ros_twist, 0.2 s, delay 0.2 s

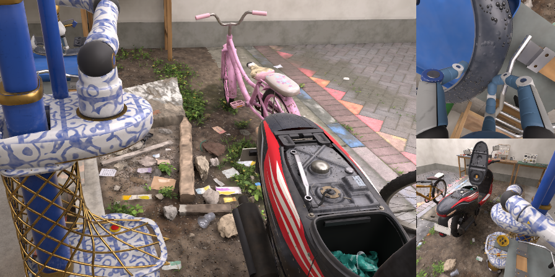R -49 618 134, 3 16 -99, -19 -97 -16, 39, tips 0 -43 147, 7 18 139, -6 19 139. Base. Camera -37 -1244 705, 31 82 -49, 94 -33 3

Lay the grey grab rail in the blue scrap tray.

twist: {linear: {x: -0.012, y: 0.092, z: -0.100}, angular: {x: 0.04, y: 0.00, z: -0.01}}
gripper: {position: 0.024}
thumb: {thumb_x: 0.000, thumb_y: 0.000, thumb_z: 0.000}
index: {index_x: 0.000, index_y: 0.000, index_z: 0.000}
middle: {middle_x: 0.000, middle_y: 0.000, middle_z: 0.000}
cmd_vel: {linear: {x: 0.000, y: 0.000}, angular: {z: 0.00}}
